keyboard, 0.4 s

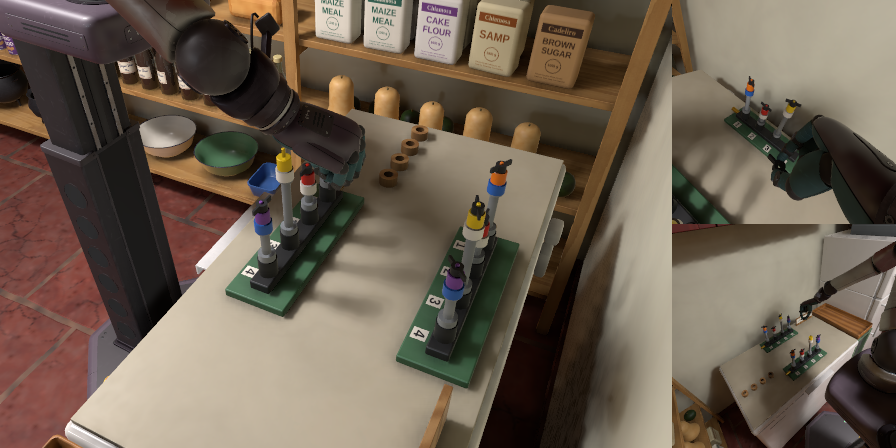R 3 463 627, 9 96 28, 98 -4 -18, 4, tips 15 33 124, 16 59 125, 7 45 63, -10 43 56, -22 41 51. Base. Camera 739, 0 66 75, 100 0 0

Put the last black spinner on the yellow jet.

> a55 r8 w74 q16 x4
